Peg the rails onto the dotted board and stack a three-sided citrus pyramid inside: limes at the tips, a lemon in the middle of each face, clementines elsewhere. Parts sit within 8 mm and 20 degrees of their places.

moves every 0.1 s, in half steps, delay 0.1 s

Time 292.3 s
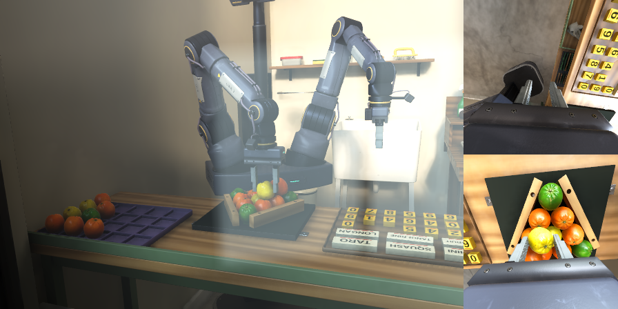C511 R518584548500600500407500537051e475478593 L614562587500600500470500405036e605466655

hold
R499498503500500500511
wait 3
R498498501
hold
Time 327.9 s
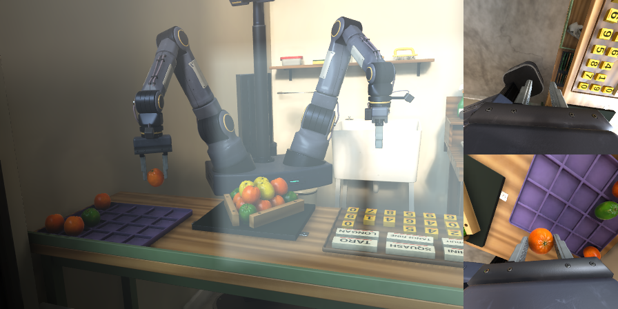C511 R438574565500600499402500478051e449470628 L614562587500600500470500405036e605466655

R622476504502476499500
R623480506501476497500
R625484505499474498500
R626490507499474498500
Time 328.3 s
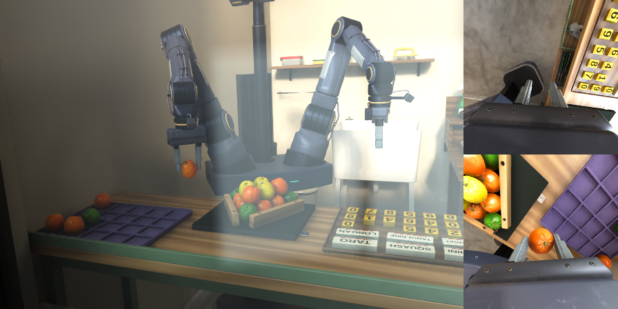C511 R464569565500600500408500461051e451469631 L614562586500600500470500405036e605466655

R627496504500476500500
R620506505502476499500
R613516505502478499500
R585534504499484498500e513518430
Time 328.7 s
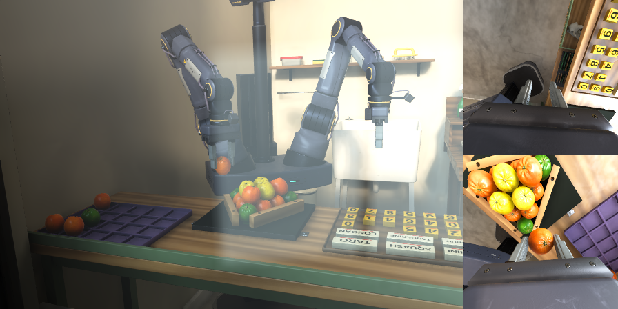C511 R490568566499600500416499446051e452470622 L614562587500600500470500405036e605466655

R555548503499490498500
R524552502
R508546502
R501536502
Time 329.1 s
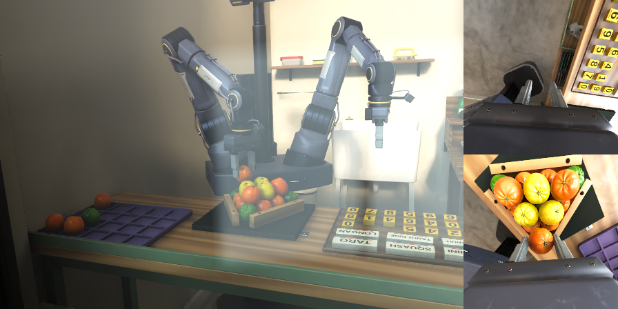C511 R503577567500600500421500439051e455473609 L614562586500600500470500405036e605466655

R499528503
R498516501
R498504501
hold
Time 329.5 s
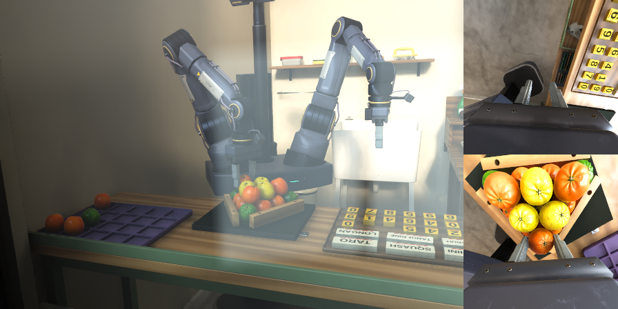C511 R504584567500600500421500439051e456475604 L614562587500600500470500405036e605466655

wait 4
R498500501
hold
hold
R499498503
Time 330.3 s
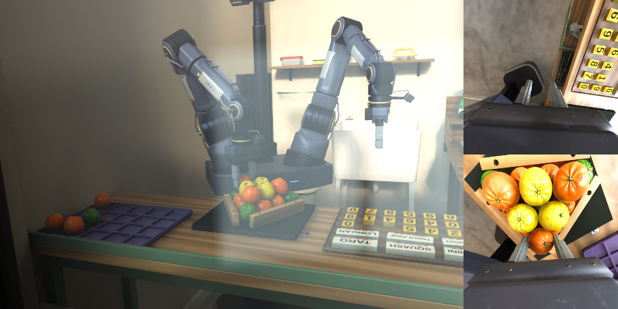C511 R503584566500600500421500439051e456475604 L614562587500600500470500405036e605466655

hold
R499498503500500500511
hold
hold
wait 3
